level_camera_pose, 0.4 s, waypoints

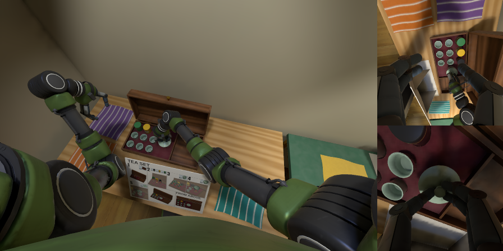R -154 876 395, 0 100 0, 94 0 35, 10, tips 0 -17 145, 12 10 146, -12 11 146. L -413 576 410, 0 100 0, 47 0 88, 63, tips 0 41 146, 12 -39 147, -12 -39 147. Base. Head 3 60. Camera 964, 0 87 49, 100 0 0
R462719349500600500594500535010t500500500i500500500m500500500 L397644352500600500547500588063t500500500i500500500m500500500 B500500500 E500500

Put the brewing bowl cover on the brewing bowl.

R461720349500600500594500535001t500508497i500493498m500492497
